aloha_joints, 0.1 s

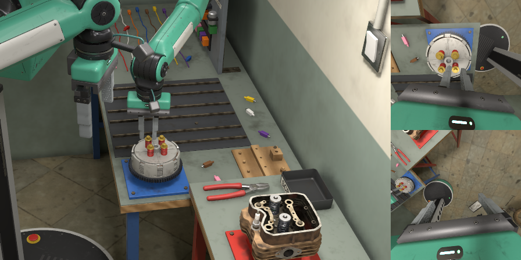R joints 155 82 -131 124 -70 105 -139, 394 -424 502, 0 0 -100, 0 -100 0, 110. L joints 70 27 -105 122 -118 80 23, 367 49 135, -1 0 -100, -98 -22 1, 23. Torso joints 769. Base. Camera 728 -1354 1138, -14 82 -56, 98 20 5
[1.221, 0.465, -1.829, 2.131, -2.062, 1.399, 0.397, 0.21, 2.714, 1.425, -2.286, 2.157, -1.215, 1.840, -2.418, 1.00, 0.769, 0.000, 0.000, 0.000]

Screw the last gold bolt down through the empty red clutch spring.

[1.146, 0.480, -1.754, 2.128, -2.094, 1.457, 0.831, 0.21, 2.713, 1.426, -2.287, 2.158, -1.217, 1.839, -2.418, 1.00, 0.769, 0.000, 0.000, 0.000]
